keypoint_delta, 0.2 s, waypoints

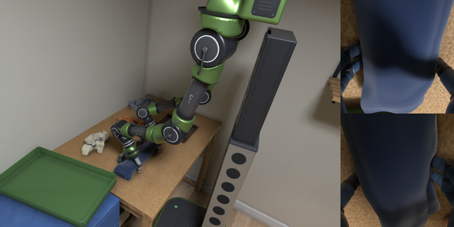R -6 922 1082, 0 100 0, -87 -1 50, 94, tips 0 -56 146, 12 54 146, -12 56 147. L -103 922 900, 0 100 0, 87 0 -49, 94, tips 0 56 146, 12 -55 147, -12 -55 147. Base. Camera 939, 7 52 85, 99 -13 0

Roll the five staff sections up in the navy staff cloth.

R502501499482499510518499489t500511500i500491500m500489500 L502500499485500508514500492t500493500i500507500m500507500 B500500500
